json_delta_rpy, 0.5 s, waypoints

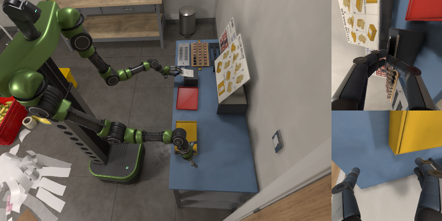R 766 -207 939, 34 30 -89, -16 95 26, 123, tips 0 -71 145, 12 69 147, -12 70 147. L 611 494 900, 99 8 -14, -14 -1 -99, 0, tips 0 5 144, 12 -6 146, -12 -7 146. Base. Camera 759 -684 2155, -14 53 -83, 99 13 -9

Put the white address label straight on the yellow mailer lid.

{"right": {"position": {"x": -0.3, "y": -0.1, "z": 0.0}, "thumb": {"thumb_x": 0.0, "thumb_y": 0.8, "thumb_z": 0.1}, "index": {"index_x": 0.0, "index_y": -0.5, "index_z": 0.0}, "middle": {"middle_x": 0.0, "middle_y": 0.4, "middle_z": -0.2}}, "left": {"position": {"x": 2.8, "y": -61.6, "z": 59.5}, "rotation": {"roll": 0.0, "pitch": -0.1, "yaw": 0.0}, "thumb": {"thumb_x": 0.0, "thumb_y": -22.8, "thumb_z": -14.0}, "index": {"index_x": 0.0, "index_y": 21.5, "index_z": -10.8}, "middle": {"middle_x": 0.0, "middle_y": 19.1, "middle_z": -10.3}}, "base": {"forward": -0.2, "left": 0.0, "turn_left": 0.0}}
